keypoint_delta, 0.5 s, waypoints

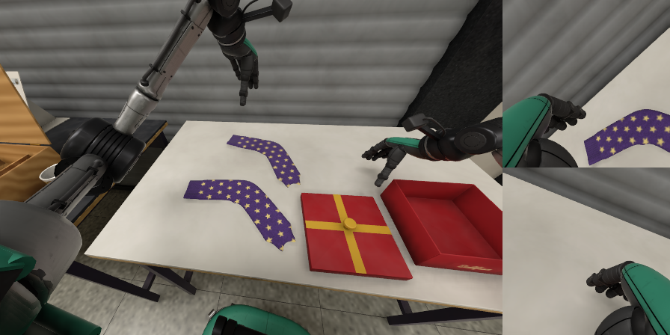R 343 361 347, -30 95 3, 22 4 98, 96, tips 15 -12 123, 21 106 124, 4 106 125, -13 107 122, -28 104 102. L -13 179 472, 0 100 0, -26 0 -97, 96, tips 15 12 123, 21 -106 124, 4 -106 125, -13 -107 122, -28 -104 102. Base. Head 15 37. Camera 1282, -3 71 71, 100 4 0

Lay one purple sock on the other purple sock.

R271533566612515491517506492t500500500i500500500r500500500 L500500500499500499499500499 B500500500
